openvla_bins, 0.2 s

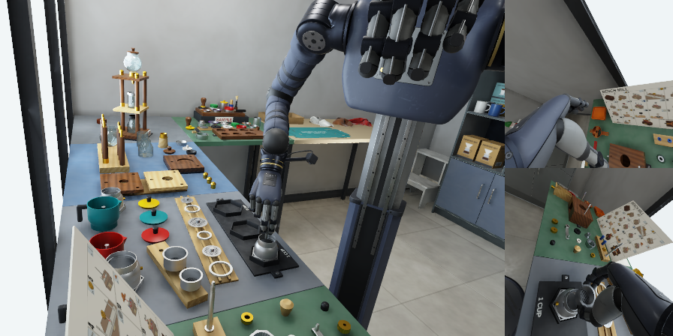R 41 147 860, -12 93 34, -13 33 -94, 33, tips 15 22 124, 24 71 126, 6 70 125, -10 42 59, -22 41 53. L 119 -91 286, -11 93 35, 49 -25 83, 96, tips 15 12 123, 21 -106 124, 4 -106 125, -13 -107 122, -28 -104 102. Base. Camera 538, 11 -93 -35

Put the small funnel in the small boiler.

130 136 132 128 128 128 47 128 128 128 128 128 128 128 128 128 128 128 128 128 128 128 128 128 128 128 128 128 255 128 128 128 128 128 128 128 128 128 128 128 128 128 128 128 128 128 128
